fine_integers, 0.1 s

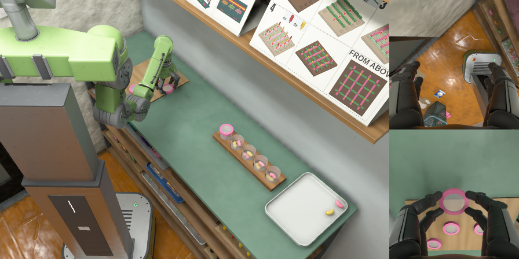R 434 -330 71, 1 1 -100, -65 76 0, 42, tips 19 -29 146, 18 29 146, -18 29 146, -18 -30 146. L 316 369 66, 0 0 -100, 0 -100 0, 126, tips 18 74 147, 18 -74 147, -18 -74 147, -18 74 147. Base. Camera -843 -508 1333, 63 3 -78, 2 -100 -1
43369,-33028,7056,-10751,29394,106,4231,1926,-2918,14578,1842,2912,14575,-1842,2910,14591,-1842,-2966,14588,31613,36909,6644,31416,-7,-16,12610,1842,7401,14657,1842,-7409,14653,-1842,-7409,14653,-1842,7409,14653,0,0,0

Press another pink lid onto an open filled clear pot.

40032,-39117,7463,-10787,29475,-3,2743,1858,-1055,14033,1842,123,13631,-1842,139,13650,-1842,-169,13650,31605,36905,6648,31419,-8,-27,12610,1842,7402,14656,1842,-7410,14652,-1842,-7410,14652,-1842,7410,14652,0,1,1
